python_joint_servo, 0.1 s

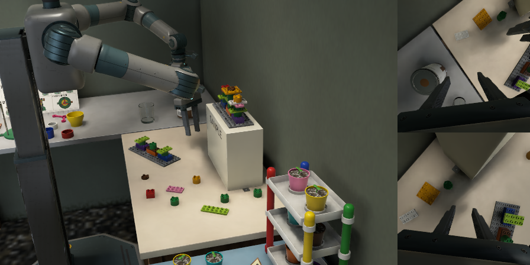R joints 67 10 -95 88 62 -87 -39, 567 10 81, 7 -12 -99, -86 -51 1, 48. L joints 90 43 -112 105 -96 69 -146, 580 249 177, 0 0 -100, -48 -88 0, 80. Torso joints 862. Base. Camera 109 -1808 911, 24 88 -41, 96 -28 -5
right.servo_j([1.166, 0.171, -1.657, 1.530, 1.084, -1.521, -0.688])
right.gripper.move(0.048)
left.servo_j([1.565, 0.755, -1.950, 1.831, -1.683, 1.202, -2.546])
left.gripper.move(0.080)
torso.move(0.862)
base.move(0.000, 0.000, 0.000)

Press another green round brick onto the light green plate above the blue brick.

right.servo_j([1.184, 0.140, -1.661, 1.320, 1.077, -1.462, -0.861])
